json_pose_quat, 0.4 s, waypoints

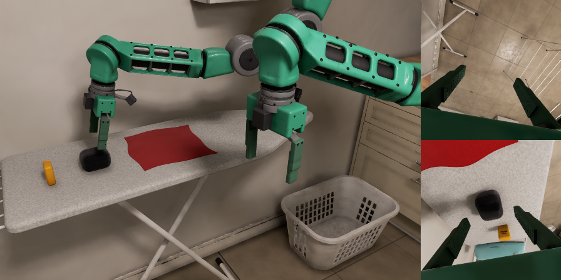R 585 -502 981, 21 -10 -97, 16 99 -6, 94. L 403 -1 1070, 0 0 -100, 0 100 0, 104. Base. Camera 873 416 1453, -53 -70 -47, -80 60 0
{"right": {"position": [0.585, -0.502, 0.981], "rotation": [0.110, 0.076, 0.990, -0.040], "gripper": 0.094}, "left": {"position": [0.403, -0.001, 1.070], "rotation": [0.000, 0.000, 1.000, 0.000], "gripper": 0.104}, "base": [0.000, 0.000, 0.000]}

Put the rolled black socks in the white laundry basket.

{"right": {"position": [0.588, -0.506, 0.956], "rotation": [0.111, 0.076, 0.990, -0.042]}}
